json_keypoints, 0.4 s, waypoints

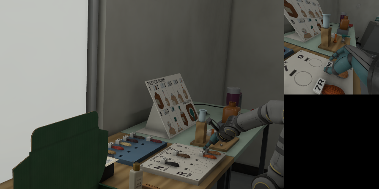R 368 -263 27, 64 0 -77, -1 -100 0, 16, tips 12 20 105, 13 59 105, 5 37 53. Base. Camera -80 1161 521, 47 -86 -19, -87 -48 5
{"arm": {"points": [290.7, -262.7, 118.9, 367.9, -245.0, 26.9, 367.7, -281.1, 26.9], "thumb": [12.0, 19.5, 104.5], "index": [12.5, 59.2, 105.3], "middle": [5.1, 37.3, 53.0]}, "base": [0.0, 0.0, 0.000]}

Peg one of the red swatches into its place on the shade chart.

{"arm": {"points": [453.8, -256.7, 142.3, 518.2, -233.5, 41.0, 517.9, -280.9, 41.0], "thumb": [12.5, 11.3, 104.5], "index": [12.5, 66.8, 105.3], "middle": [5.1, 36.1, 61.2]}, "base": [-0.2, 0.0, 0.000]}
